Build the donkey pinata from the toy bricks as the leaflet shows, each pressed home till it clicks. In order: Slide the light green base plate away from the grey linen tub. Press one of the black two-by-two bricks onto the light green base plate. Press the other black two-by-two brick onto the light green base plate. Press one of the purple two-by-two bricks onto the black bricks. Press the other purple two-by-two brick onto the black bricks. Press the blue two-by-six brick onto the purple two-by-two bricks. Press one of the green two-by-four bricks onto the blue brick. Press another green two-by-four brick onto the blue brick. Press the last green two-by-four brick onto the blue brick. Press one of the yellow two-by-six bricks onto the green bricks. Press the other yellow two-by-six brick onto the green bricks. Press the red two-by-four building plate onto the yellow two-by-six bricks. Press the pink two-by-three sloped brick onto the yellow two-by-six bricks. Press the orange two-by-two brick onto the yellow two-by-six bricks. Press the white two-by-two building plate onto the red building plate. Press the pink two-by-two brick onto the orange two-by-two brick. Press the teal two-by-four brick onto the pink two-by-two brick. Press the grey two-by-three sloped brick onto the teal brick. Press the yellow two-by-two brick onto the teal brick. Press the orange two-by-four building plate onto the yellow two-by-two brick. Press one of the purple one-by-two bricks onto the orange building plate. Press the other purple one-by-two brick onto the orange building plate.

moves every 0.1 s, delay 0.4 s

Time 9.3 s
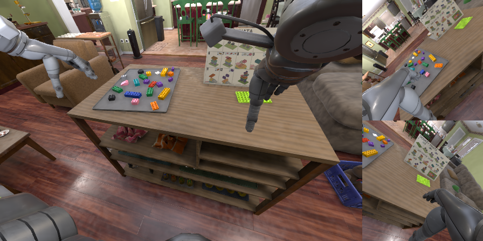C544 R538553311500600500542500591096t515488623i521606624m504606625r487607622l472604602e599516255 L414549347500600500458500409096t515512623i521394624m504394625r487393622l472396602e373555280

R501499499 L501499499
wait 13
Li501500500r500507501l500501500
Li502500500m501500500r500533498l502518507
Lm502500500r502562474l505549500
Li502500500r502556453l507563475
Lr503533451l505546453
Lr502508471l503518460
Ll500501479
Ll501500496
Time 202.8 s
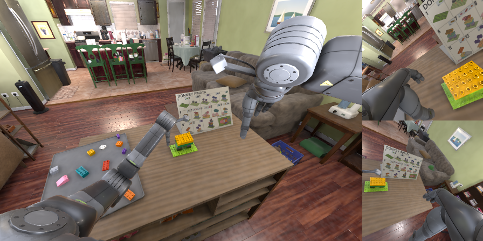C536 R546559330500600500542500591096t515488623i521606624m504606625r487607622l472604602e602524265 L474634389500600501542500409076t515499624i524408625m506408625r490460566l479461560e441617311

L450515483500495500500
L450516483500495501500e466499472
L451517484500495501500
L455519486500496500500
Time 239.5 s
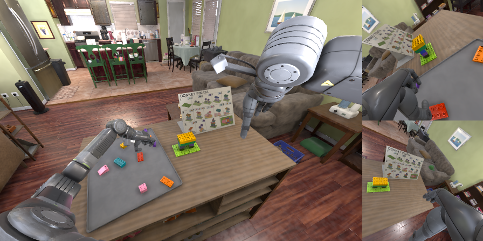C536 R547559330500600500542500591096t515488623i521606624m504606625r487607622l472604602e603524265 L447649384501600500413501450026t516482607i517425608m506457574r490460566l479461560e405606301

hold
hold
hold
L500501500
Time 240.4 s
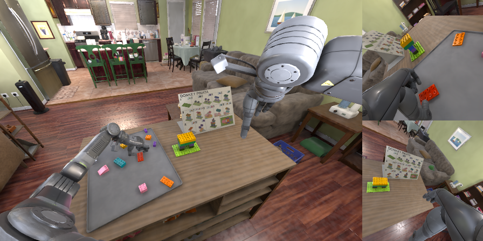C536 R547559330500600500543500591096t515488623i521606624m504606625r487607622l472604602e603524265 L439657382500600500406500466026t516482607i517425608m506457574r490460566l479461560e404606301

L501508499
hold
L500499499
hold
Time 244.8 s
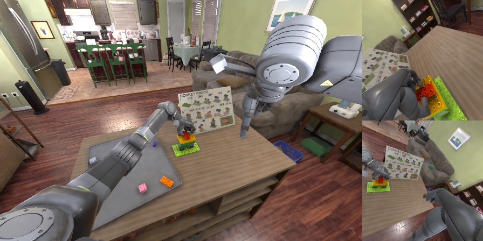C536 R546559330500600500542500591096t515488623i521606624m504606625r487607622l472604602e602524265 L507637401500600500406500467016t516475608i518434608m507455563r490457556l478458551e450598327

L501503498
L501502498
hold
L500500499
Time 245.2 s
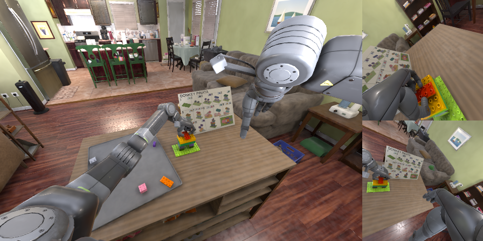C536 R546559330500600500542500591096t515488623i521606624m504606625r487607622l472604602e602524265 L507638401500600500407500462016t516475608i518434608m507455563r490457556l478458551e449599326

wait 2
L500503499t501490495i501512494r500500501
L500506499t502482491i503519489m500501501r500501501l501501501
L500508498t503475487i505524485
L500511498i505525485
L500513498m500500499
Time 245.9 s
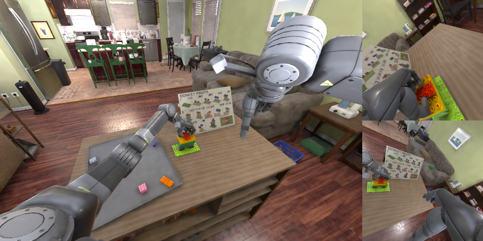C536 R546559330500600500542500591096t515488623i521606624m504606625r487607622l472604602e602524265 L507639401500600500408500462016t516475608i518434608m507455563r490457556l478458551e449599327

L500514498m500499499r500499499l500499499
L500514498
L499515498
L500515498498500503500
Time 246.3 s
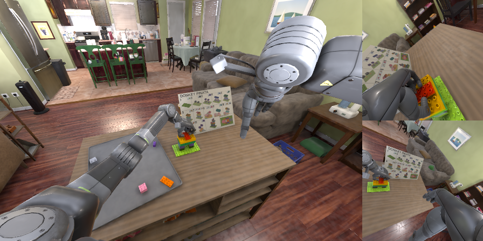C536 R546559330500600500542500591096t515488623i521606624m504606625r487607622l472604602e602524266 L508639402501600501408501462016t516475607i517433608m507456564r490458557l478459552e450599327

L500515498497500506500
L500515498496500508500
L500515498496500508500
hold
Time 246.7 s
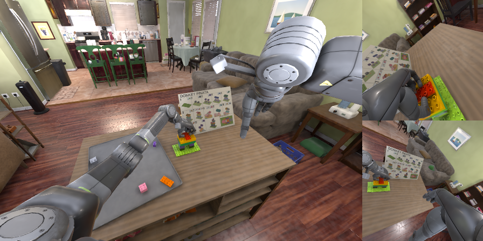C536 R546559330500600500543500591096t515488623i521606624m504606625r487607622l472604602e603524267 L508640403501600501408501462016t517475607i518433608m507455563r490457556l478458551e450599328

L499515497
L498515497499500500500
L498515497500500498500
L497514497501500496500
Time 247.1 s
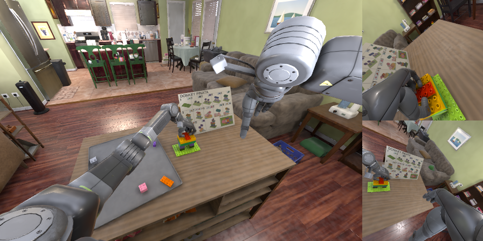C536 R546559330500600500542500591096t515488623i521606624m504606625r487607622l472604602e602524267 L508640403494600498408494462016t517476608i518434607m507455563r490457556l478458551e453596329

L498514497501500495500
L498511497
L498507497
L499504497
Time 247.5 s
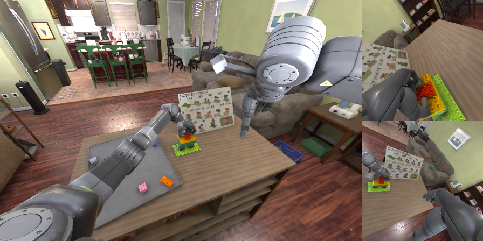C536 R546559330500600500542500591096t515488623i521606624m504606625r487607622l472604602e602524266 L508640403495600499408495462016t517476607i518434607m507455563r490457556l478458551e453597329

L499501497
L499500497500501500500
hold
hold
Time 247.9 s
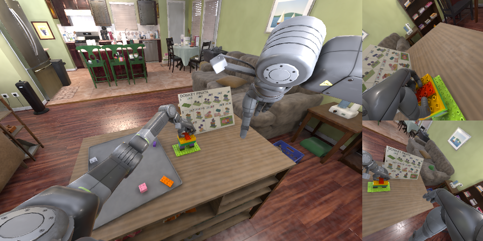C536 R546559330500600500542500591096t515488623i521606624m504606625r487607622l472604602e602524266 L508640402500600501408500461016t517475607i518433608m507455563r490457556l478458551e450599327

hold
hold
Lt502486494i502514493
L499499499t500501500i500501500
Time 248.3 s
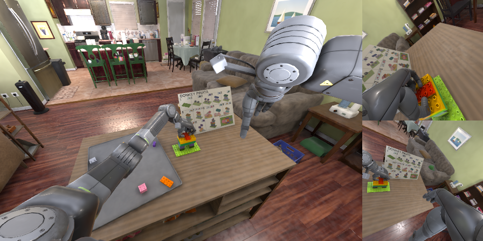C536 R546559330500600500543500591096t515488623i521606624m504606625r487607622l472604602e602524265 L507640401500600500407500462016t517475607i518434608m507455563r490457556l478458551e450599326

Li500499500
Lt500502500i500498500
L500497498t500503500i500497500
L500495498t499504500i499496500
L501489498t498507500i498491500m500501504r500502503l500502503
L501484499t499504499i498493499m500502507r500501503
L501481499m500502507r500502507l501502506
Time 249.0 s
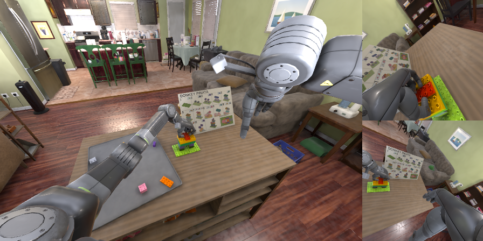C536 R546559330500600500542500591096t515488623i521606624m504606625r487607622l472604602e602524265 L507640401500600500407500462017t517476607i518433608m507455563r490457556l478458551e449599326

L500482499m499500507r500500504l500500504
L500488499r500501502l501500503
Lm500500503r500500502l500500502
L501498498m500500502
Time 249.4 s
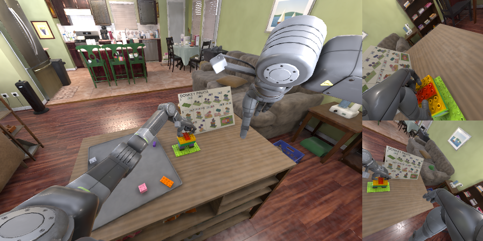C536 R546559330500600500543500591096t515488623i521606624m504606625r487607622l472604602e602524265 L507637401500600500407500462027t515482607i517425608m507456566r490458558l478460553e449599326

Lr500500502l500500502
Lr500500502
hold
hold
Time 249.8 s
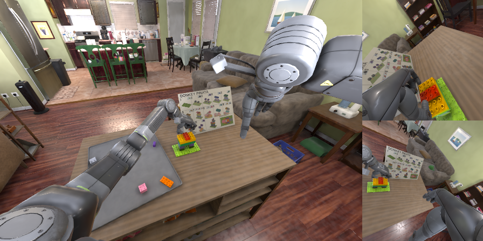C536 R546559330500600500542500591096t515488623i521606624m504606625r487607622l472604602e602524265 L507632401500600500407500462027t516482607i516424607m506456573r490459562l478460557e449597327

Lt501502504i500497506m500500504l501501500
Lt503509513i501488515m499497522
Lt501519516i503477516m499475542r500501501
Lt499525512i505477510m500451544l500500501
Lt498521505i505487504m501442529
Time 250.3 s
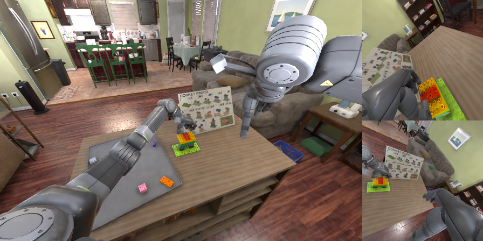C536 R546559330500600500543500591096t515488623i521606624m504606625r487607622l472604602e602524265 L507632401500600500407500462027t516482607i516424608m506456574r490459565l478460559e449597327

Lt499511501i505493500m501463510
Lt499505499m501480500
Lm500493499
hold
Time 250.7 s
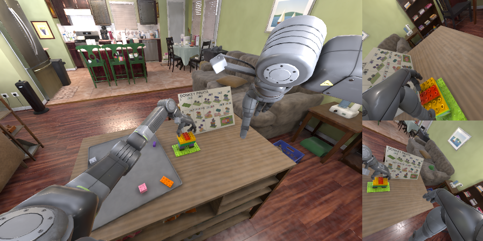C536 R546559330500600500542500591096t515488623i521606624m504606625r487607622l472604602e602524265 L507632401500600500407500462078t517504624i520398625m505424621r490460566l479461559e449597327

Lm500498500
hold
hold
hold
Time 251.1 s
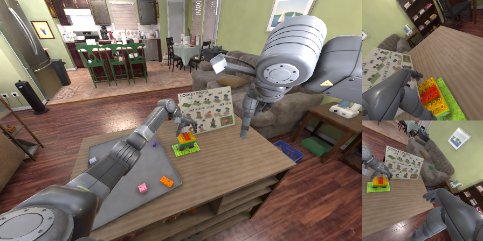C536 R546559330500600500542500591096t515488623i521606624m504606625r487607622l472604602e602524265 L507632401500600500407500462096t515512623i523395625m506394625r490460566l479461560e449597327

hold
L498491498500499500500t500491501i500504500m500504500
L493485496500497500500t500485501i500510500m500510500
L482484492500492500500t500484501i500511500m500513500
L471489488500487500500t499487500i500508499m500512500
L464495485500484500500t500488500i500508499m500512500
L462500484500481500500t500493500i500512500m500512500
L463504485500480500500t500494500i500503500m500502500
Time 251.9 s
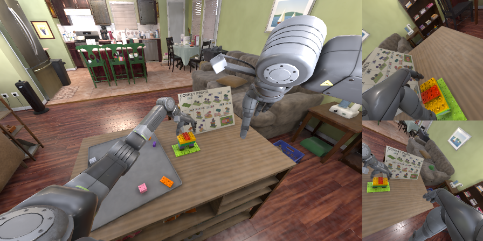C536 R546559330500600500542500591096t515488623i521606624m504606625r487607622l472604602e602524265 L505629400500600500408500460085t516502624i523403626m506400625r490460566l479461560e447597327

L464506485500480500500t501480498i500509500m500508499r500500498l500500498
L464506485500480500500t500499500i500503500m500504500r499500500l501500500
L464506485500480500500t501490499i500509500m500508499r500500499l500500499
L464506485500480500500t499509501i501500500m500500501r500500501l500500501
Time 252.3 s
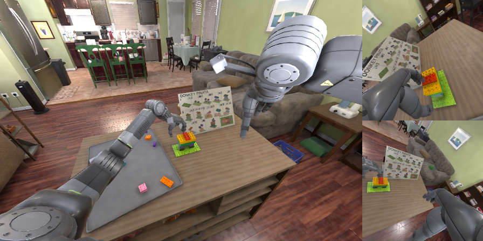C536 R546559330500600500542500591096t515488623i521606624m504606625r487607622l472604602e603524265 L492628395500600500420500440059t515489624i523415625m506415625r490460566l479461560e434603321

L464506485499480500500i500499500
L464506486499480501500
L463506486500480501500i500499500
L464507485500480501500
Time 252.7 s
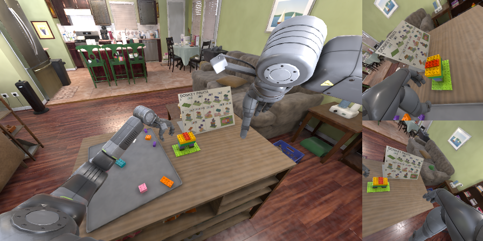C536 R546559330500600500542500591096t515488623i521606624m504606625r487607622l472604602e603524265 L478631390500600501439501421044t516480624i523421625m506421625r490460565l479461559e421608312

L464507485500480500500
L464506485500480500500
L463506485500480500500
L463506485500479501500
